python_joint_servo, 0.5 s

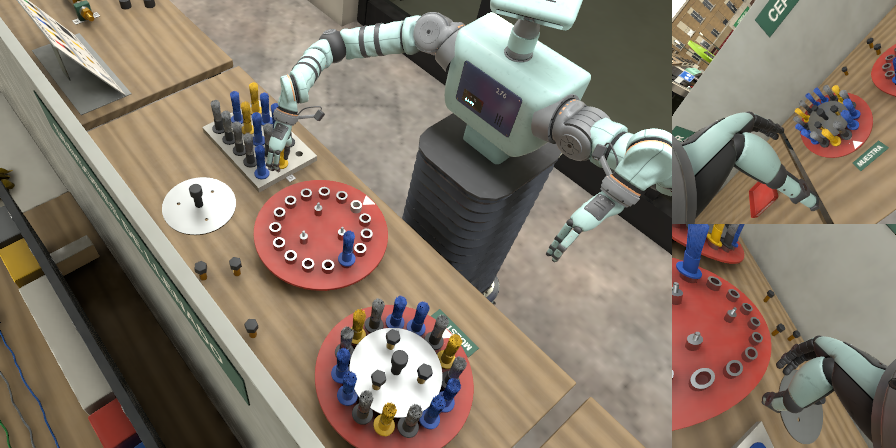R joints 40 59 -28 100 84 -80 37, 529 -280 176, 0 1 -100, 93 37 0, 36, tips 13 15 105, 20 63 105, 5 63 105. L joints -5 102 47 109 133 -107 60, 360 420 460, 0 0 -100, -100 0 0, 81, tips 13 10 103, 18 -89 104, 3 -90 105. Torso joints 338. Base. Camera 1099 582 1291, -40 -44 -80, -78 63 4
right.servo_j([0.694, 1.036, -0.489, 1.753, 1.469, -1.389, 0.651])
right.gripper.move(0.036)
right.move_thumb(0.013, 0.015, 0.105)
right.move_index(0.020, 0.063, 0.105)
right.move_middle(0.005, 0.063, 0.105)
left.servo_j([-0.092, 1.776, 0.814, 1.897, 2.327, -1.865, 1.043])
left.gripper.move(0.081)
left.move_thumb(0.013, 0.010, 0.103)
left.move_index(0.018, -0.089, 0.104)
left.move_middle(0.003, -0.090, 0.105)
torso.move(0.338)
base.move(0.000, 0.000, 0.000)

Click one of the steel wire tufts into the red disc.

right.servo_j([0.537, 1.162, -0.336, 1.612, 1.512, -1.297, 0.515])
left.servo_j([-0.094, 1.775, 0.810, 1.899, 2.322, -1.860, 1.041])
torso.move(0.339)
